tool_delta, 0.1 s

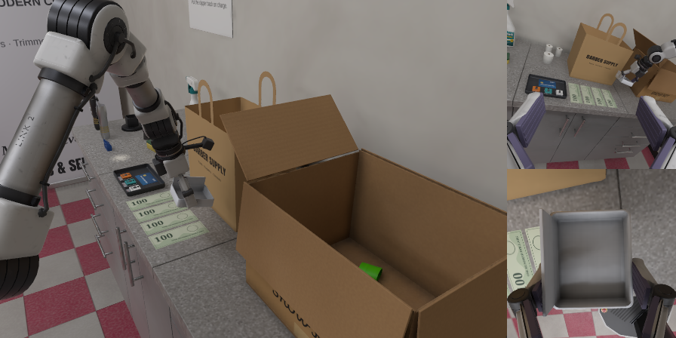R -172 506 907, 20 96 18, 40 9 -91, 79. L -780 282 1042, 96 11 26, 28 -36 -89, 96. Camera 648, 0 43 90, 100 0 0

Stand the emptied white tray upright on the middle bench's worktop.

R502504541498515491486 L500500500500500500500
